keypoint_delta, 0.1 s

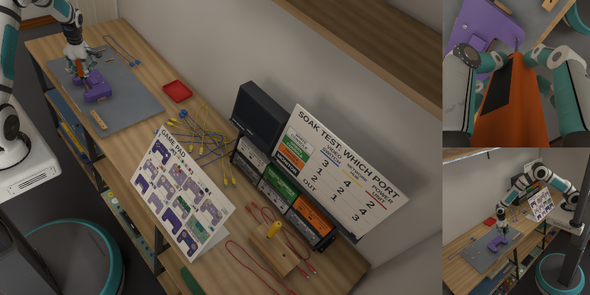R -447 984 1121, 0 100 0, -94 0 -34, 41, tips 0 -29 146, 26 -10 146, 18 23 146, -17 22 147, -25 -11 146. Base. Camera 1983, 13 78 62, 99 -17 0

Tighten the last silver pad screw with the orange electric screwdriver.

R500506499486499494514499504t498532481i461505475m498476490r509470483l540509472 B500500500
